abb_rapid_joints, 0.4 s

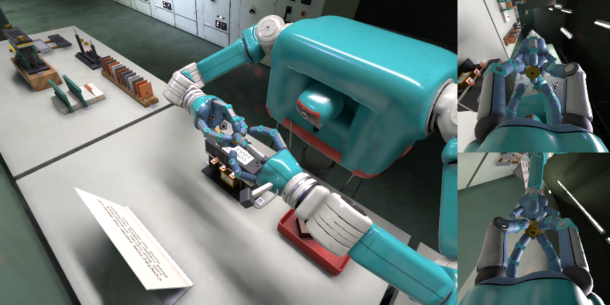R joints 48 39 -35 111 118 -38 -53, 420 1 262, -1 100 -1, -13 0 99, 21, tips 0 -19 121, 18 0 120, 0 15 120, -17 0 120. L joints 43 40 -28 112 -61 44 -10, 420 33 263, -1 -100 0, 60 -1 80, 43, tips 0 28 123, 29 0 123, 0 -28 123, -28 0 123. Torso joints 454. Base. Camera 670 288 588, -45 -55 -70, -79 61 3
T_ROB_R: MoveAbsJ [47.8,39.4,-34.8,110.7,118.0,-38.3,-53.1], vmax, fine, tool0;
T_ROB_R: g_MoveTo 21.1;
T_ROB_R: Set_thumb [0.0,-19.1,120.8];
T_ROB_R: Set_index [17.6,0.0,120.1];
T_ROB_R: Set_middle [0.0,15.4,119.7];
T_ROB_R: Set_ring [-16.6,0.0,120.5];
T_ROB_L: MoveAbsJ [42.8,40.3,-27.9,111.6,-60.8,44.2,-9.6], vmax, fine, tool0;
T_ROB_L: g_MoveTo 43.5;
T_ROB_L: Set_thumb [0.0,28.4,123.1];
T_ROB_L: Set_index [28.7,0.0,122.9];
T_ROB_L: Set_middle [0.0,-28.5,123.0];
T_ROB_L: Set_ring [-28.4,0.0,123.0];
Set_torso [454.5];
Set_base [0.0,0.0,0.0];

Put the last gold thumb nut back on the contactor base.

T_ROB_R: g_MoveTo 6.1;
T_ROB_R: Set_thumb [0.0,-12.1,117.8];
T_ROB_R: Set_index [5.4,0.0,114.3];
T_ROB_R: Set_middle [0.0,5.1,114.4];
T_ROB_R: Set_ring [-4.4,0.0,114.1];
T_ROB_L: MoveAbsJ [44.4,39.0,-30.1,111.4,-62.9,42.2,-8.2], vmax, fine, tool0;
T_ROB_L: g_MoveTo 43.6;
T_ROB_L: Set_thumb [0.0,28.6,122.9];
T_ROB_L: Set_index [29.0,0.0,123.0];
T_ROB_L: Set_middle [0.0,-28.5,122.6];
T_ROB_L: Set_ring [-28.5,0.0,122.8];
